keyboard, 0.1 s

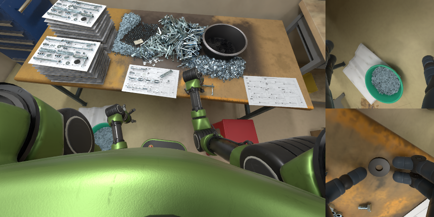R 217 778 439, 0 100 -1, -88 0 -48, 34, tips 0 -26 129, 12 25 131, -12 25 131. L -261 892 301, -8 87 49, 57 45 -69, 126, tips 0 75 145, 12 -74 147, -12 -74 147. Camera 1533, 0 93 36, 100 0 0

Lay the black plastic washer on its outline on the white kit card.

R> f1
